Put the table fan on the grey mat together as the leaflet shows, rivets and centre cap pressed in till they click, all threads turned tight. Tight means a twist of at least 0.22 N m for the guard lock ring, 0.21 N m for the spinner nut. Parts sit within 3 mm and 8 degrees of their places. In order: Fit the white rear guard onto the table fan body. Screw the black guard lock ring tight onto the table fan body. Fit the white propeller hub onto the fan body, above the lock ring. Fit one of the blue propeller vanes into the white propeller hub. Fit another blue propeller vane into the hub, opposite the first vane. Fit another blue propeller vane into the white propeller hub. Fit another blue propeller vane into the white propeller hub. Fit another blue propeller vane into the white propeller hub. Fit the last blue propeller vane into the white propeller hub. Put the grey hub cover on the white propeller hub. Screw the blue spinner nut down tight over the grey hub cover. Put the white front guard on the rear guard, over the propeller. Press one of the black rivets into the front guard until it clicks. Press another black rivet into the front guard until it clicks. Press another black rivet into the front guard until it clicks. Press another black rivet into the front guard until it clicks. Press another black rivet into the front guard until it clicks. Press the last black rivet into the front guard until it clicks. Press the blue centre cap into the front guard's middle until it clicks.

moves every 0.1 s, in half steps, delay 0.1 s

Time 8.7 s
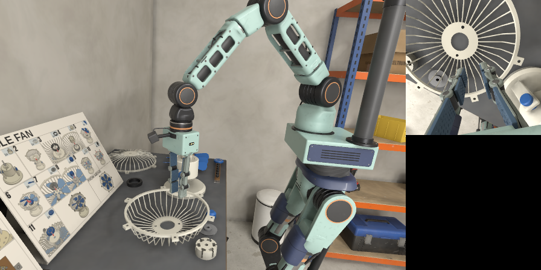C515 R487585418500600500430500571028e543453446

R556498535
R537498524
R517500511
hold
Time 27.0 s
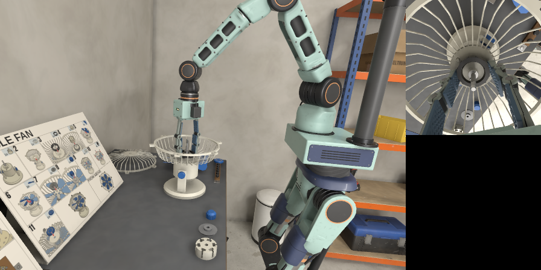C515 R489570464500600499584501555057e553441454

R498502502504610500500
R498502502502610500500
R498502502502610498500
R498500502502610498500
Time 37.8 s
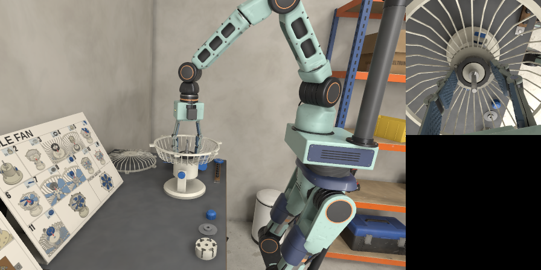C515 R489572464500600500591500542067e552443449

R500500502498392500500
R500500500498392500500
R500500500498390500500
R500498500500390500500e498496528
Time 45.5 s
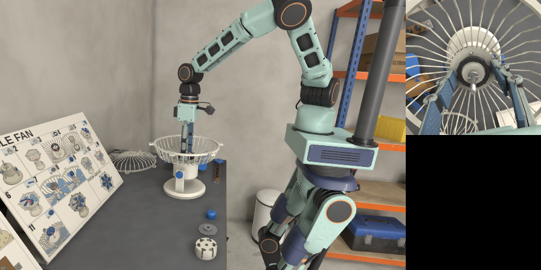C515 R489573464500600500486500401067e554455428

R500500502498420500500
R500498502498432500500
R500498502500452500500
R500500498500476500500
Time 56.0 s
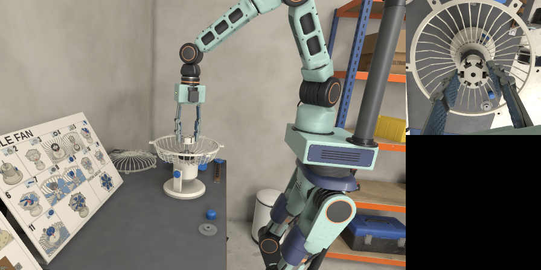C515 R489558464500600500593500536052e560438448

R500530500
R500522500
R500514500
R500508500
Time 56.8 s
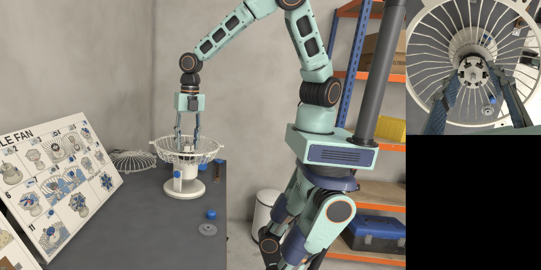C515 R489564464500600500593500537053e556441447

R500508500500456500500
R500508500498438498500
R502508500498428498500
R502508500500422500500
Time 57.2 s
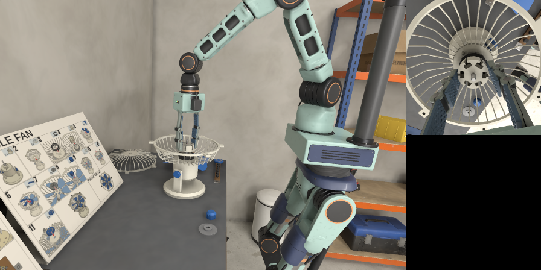C515 R489564464500600500573500569053e556440450

R502508500500424500500
R502508500500430498500e493500514
R500508500500446498500
R500508500500466500500
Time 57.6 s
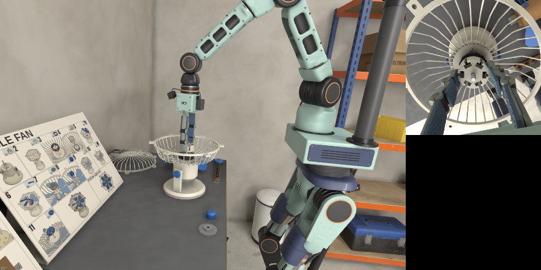C515 R489564464500600500527500596052e556438455

R502506500500482500500
hold
R500502500
hold
R500502500500500498511
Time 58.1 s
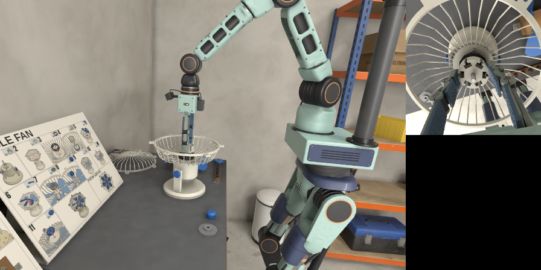C515 R489565464500600500516500599052e556438456

hold
R500502500500500500500
hold
hold
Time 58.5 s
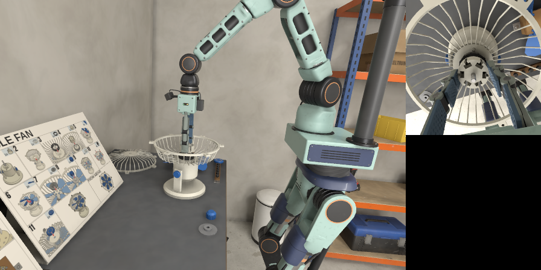C515 R489565464500600500516500599052e555438456

hold
R500500500
hold
R500498500
R500486500
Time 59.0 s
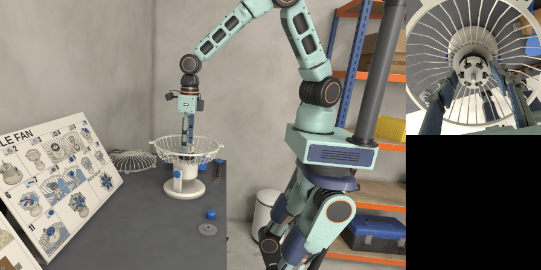C515 R489565464500600500516500599064e555438456

R500468500
R500450500
R500438502
R513438513500498502500
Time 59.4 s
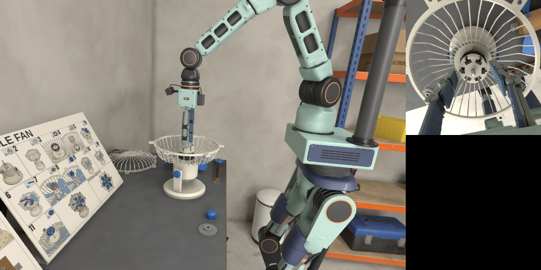C515 R489559464500600500516500599064e559436457

R528444528502496504494
R549452555505490510500
R565466578507486516500
R572488592507482520500
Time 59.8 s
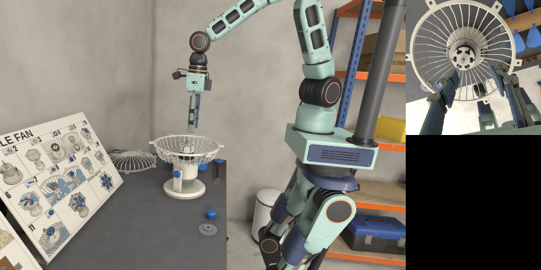C515 R495546470495600502512499599058e572428463

R568512596507482520500
R560538597507482520500
R547556587505482520500
R526556563505486514500
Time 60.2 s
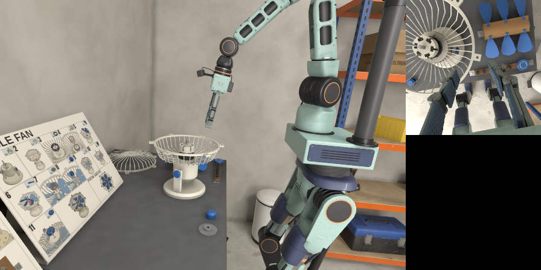C515 R510548491479598505499495600058e589422474

R506546536505492510500
R499542524502494508500
R499544524502494508500
R497542524502494506500e460512528
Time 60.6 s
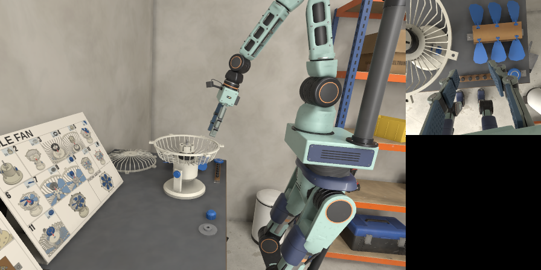C515 R513559501469595505492492599058e584423477

R495542518500496504500e460516536
R491544511
R488544509500498502500
R486542507
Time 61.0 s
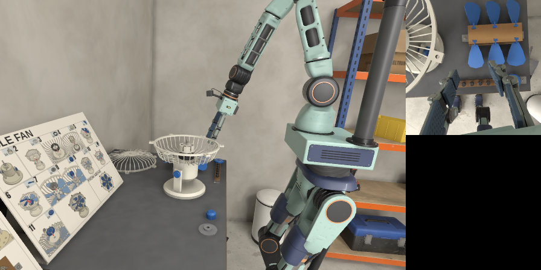C515 R512569505466594505489491599058e575426485

R486540507
R480554503e468546602
R468574500e448568609
R470570498e453568589
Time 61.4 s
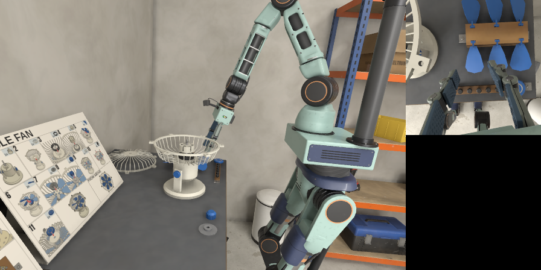C515 R509580507466594505489490599058e568434504

R486546497e473548558
R498522498e490526531
R500508500500500502500e497510512
Re500502504
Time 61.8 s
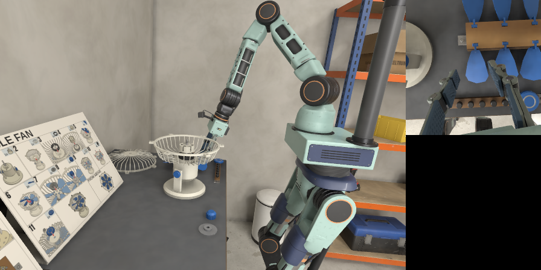C515 R505591507466594505489490599058e561445518

hold
hold
R498506504500498500500
R498516508502496502500
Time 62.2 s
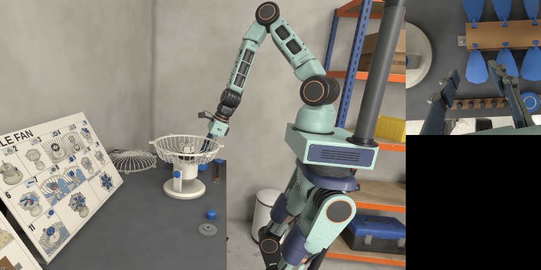C515 R505591507465594505489490599058e561445518

R498524506
R500528502
R500530500
R500532500
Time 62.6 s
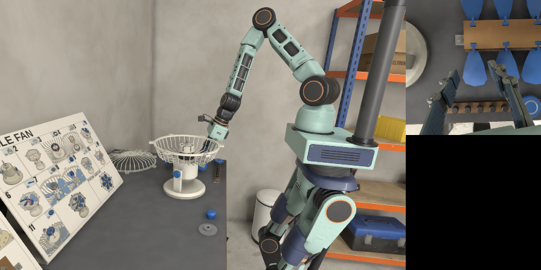C515 R505596508465593505487489599058e559450523

R500524500
R500516500
R500508500
hold
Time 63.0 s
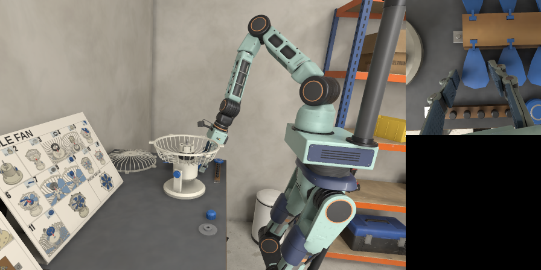C515 R505601508465593505487489599058e556456528

hold
R500500500500500500460
R500500500500500500460
R500500500500500500460
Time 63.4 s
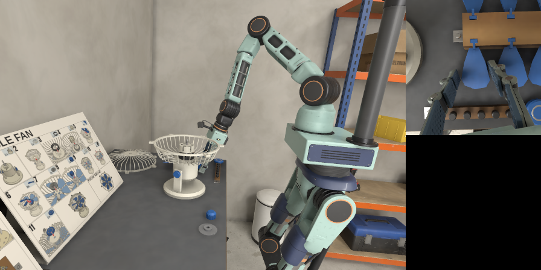C515 R505602508465593505487489599053e556456528

R500500500500500500490
R500500500500500500490
R500500500500500500490
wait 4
R500490500
R500480500
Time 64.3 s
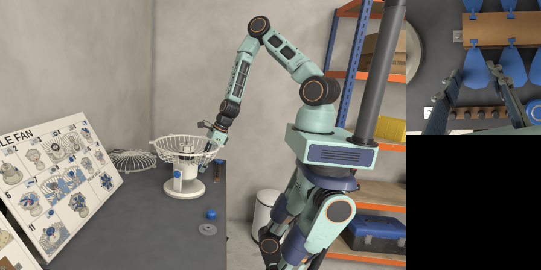C515 R505602508465593505487489599048e556456528

R500474500
R498470500
R500458500500496498500
R502444500500490498500
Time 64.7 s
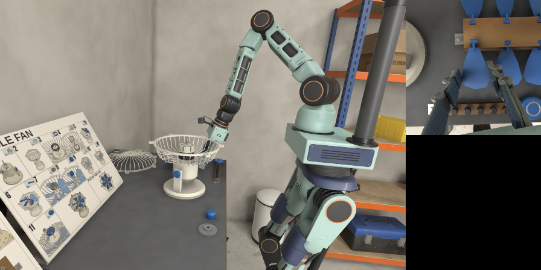C515 R505596508464593505487489599048e559450523

R502424502500472498500
R500406502500452498500
R500392496500438498500
R501388490500432496500
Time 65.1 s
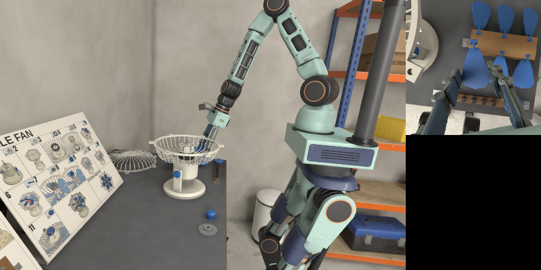C515 R505579508465594498466489593048e567435506

R501394482500434496500
R498414472500440496500
R491438454502444498500
R484462435502448498500
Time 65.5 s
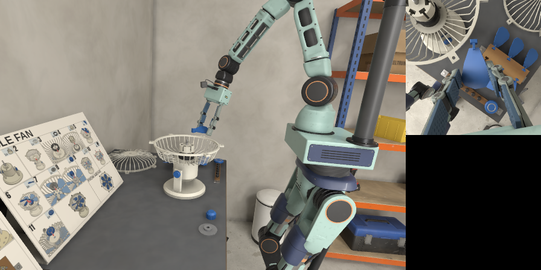C515 R505557504472594483426490567048e579426493

R477488423502448498500
R475508419500448498500
R478524431500460500500e456516499
R481532449500478500500
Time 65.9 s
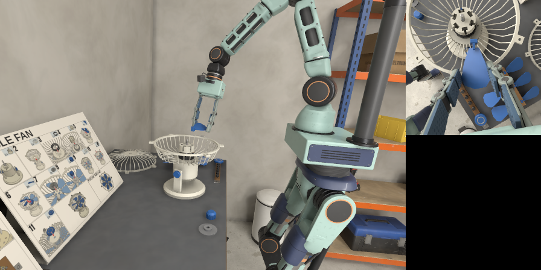C515 R501553488482595475406491533048e576427491

R488532471500490500500
R496526492
R500512500
R502502500
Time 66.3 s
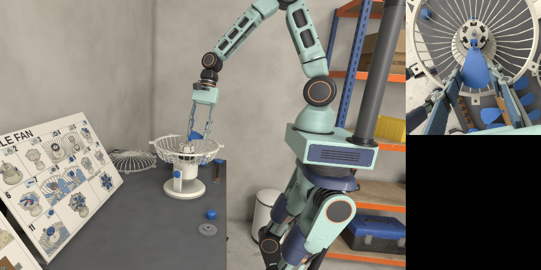C515 R498559481486595474403492522048e568430491

hold
hold
R498502502
R498506504
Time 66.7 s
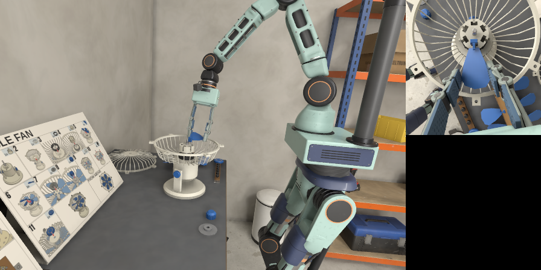C515 R498560481485595474403491522048e569430491

R498506504
R498506502
R500508500
R500510498
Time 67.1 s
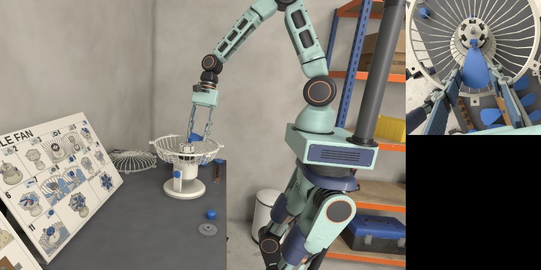C515 R498561481485595474403491523048e567430492

R502510498
R502508500
hold
hold
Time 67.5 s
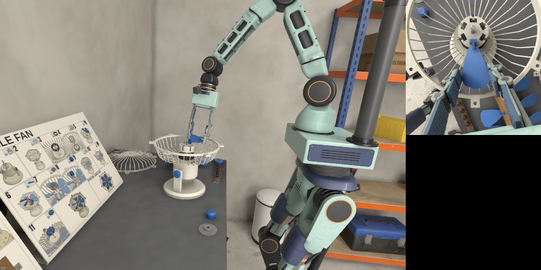C515 R498563481485595473403491523048e566431493

hold
hold
R500494500
R500488500502500500500
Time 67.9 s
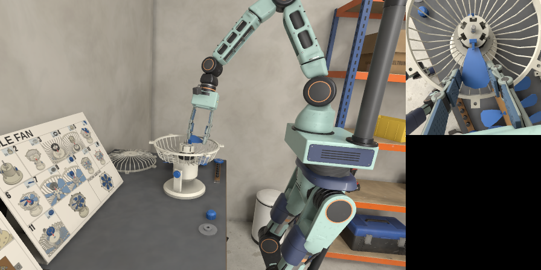C515 R498563481485595474403491523048e566431493

R500486500508502500500
R502488500512506497500
R502492498
hold
